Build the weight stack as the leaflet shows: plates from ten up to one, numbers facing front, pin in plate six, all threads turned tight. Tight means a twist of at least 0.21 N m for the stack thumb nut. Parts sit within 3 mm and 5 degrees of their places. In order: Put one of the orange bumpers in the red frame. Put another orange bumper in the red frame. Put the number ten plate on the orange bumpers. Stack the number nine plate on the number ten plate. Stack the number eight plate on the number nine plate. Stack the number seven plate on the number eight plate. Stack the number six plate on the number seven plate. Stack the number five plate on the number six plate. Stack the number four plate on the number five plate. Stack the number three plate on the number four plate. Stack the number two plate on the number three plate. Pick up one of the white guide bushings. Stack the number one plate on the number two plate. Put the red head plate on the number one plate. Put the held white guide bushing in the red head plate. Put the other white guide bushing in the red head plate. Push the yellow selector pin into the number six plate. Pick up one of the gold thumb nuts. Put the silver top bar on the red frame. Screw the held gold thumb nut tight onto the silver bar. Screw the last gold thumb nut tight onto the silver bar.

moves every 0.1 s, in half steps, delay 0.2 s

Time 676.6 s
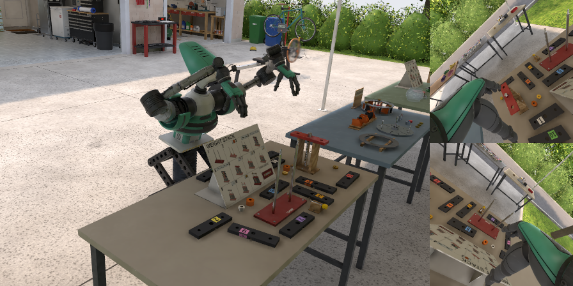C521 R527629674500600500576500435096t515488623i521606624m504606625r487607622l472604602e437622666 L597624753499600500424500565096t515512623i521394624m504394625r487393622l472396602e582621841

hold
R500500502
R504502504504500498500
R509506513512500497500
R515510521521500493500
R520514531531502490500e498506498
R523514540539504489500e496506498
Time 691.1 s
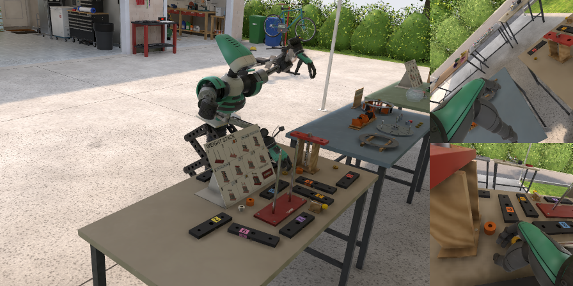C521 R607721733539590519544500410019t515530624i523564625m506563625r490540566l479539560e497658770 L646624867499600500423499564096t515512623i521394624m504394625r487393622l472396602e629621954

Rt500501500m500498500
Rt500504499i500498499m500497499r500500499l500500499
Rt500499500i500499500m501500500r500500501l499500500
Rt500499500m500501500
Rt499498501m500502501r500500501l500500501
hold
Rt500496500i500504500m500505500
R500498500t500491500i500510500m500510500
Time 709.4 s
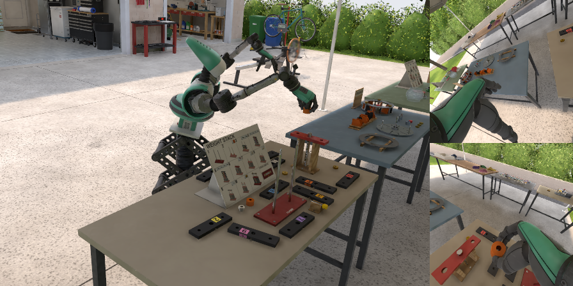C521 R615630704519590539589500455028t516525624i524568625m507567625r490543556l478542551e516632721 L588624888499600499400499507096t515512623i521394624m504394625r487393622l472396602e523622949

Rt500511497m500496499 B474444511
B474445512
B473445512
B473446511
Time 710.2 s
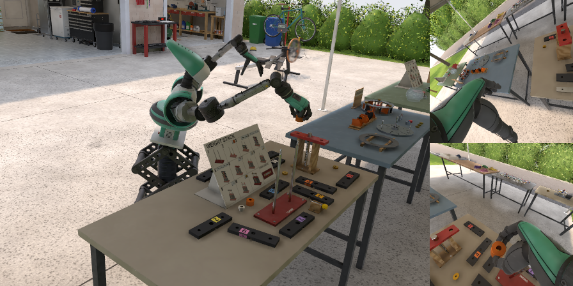C521 R599630671517590540592500461028t515525624i524568625m507568625r490543556l478542551e500632681 L560623853500600499400500500096t515512623i521394624m504394625r487393622l472396602e492622909

B476451510
B477452510
B478454510
B479456510
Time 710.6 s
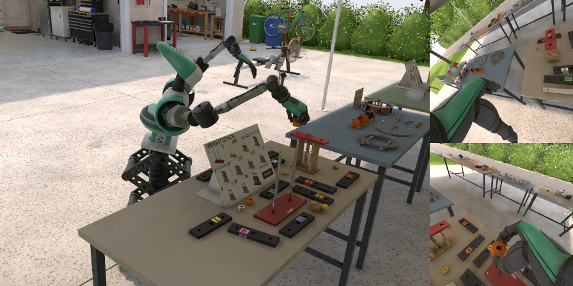C521 R592630653516590541593500464028t515525624i524568625m507568625r490543556l478542551e492632657 L547624833500600499400499497096t515512623i521394624m504394625r487393622l472396602e476622885

B480458509
B481460508
B482463507
B483465507
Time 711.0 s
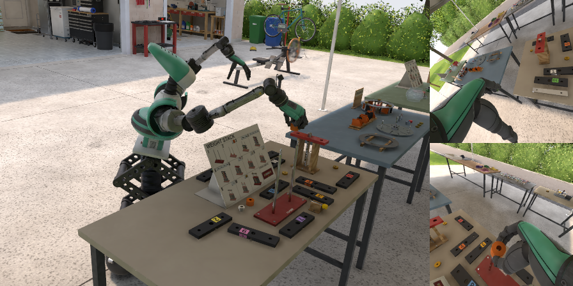C521 R588630640515590541594500466028t515525624i524568625m507568625r490543556l478542551e488632645 L538624820499600499400499494096t515512623i521394624m504394625r487393622l472396602e467622872

R500498502 B484468507
B485470507
B487473506
B488476505
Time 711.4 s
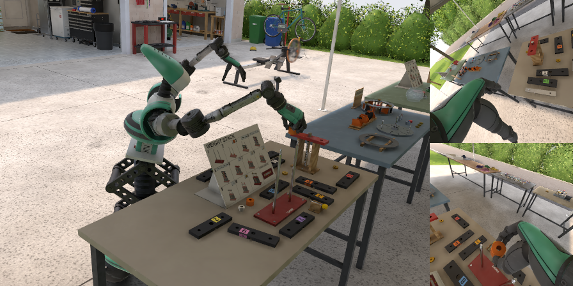C521 R584630629514590541595500468028t515525624i524568625m507568625r490543556l478542551e484632631 L531623807500600499400499492096t515512623i521394624m504394625r487393622l472396602e459622858

B490479504
B491482504
Rt502511498 B493485503
B494488502
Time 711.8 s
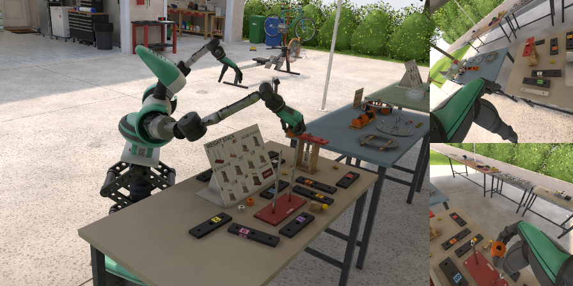C521 R581630620513590541595500470028t515525624i524568625m507568625r490543556l478542551e481632620 L525623798500600499400500491096t515512623i521394624m504394625r487393622l472396602e452622847

B495491502
B497494502
hold
hold
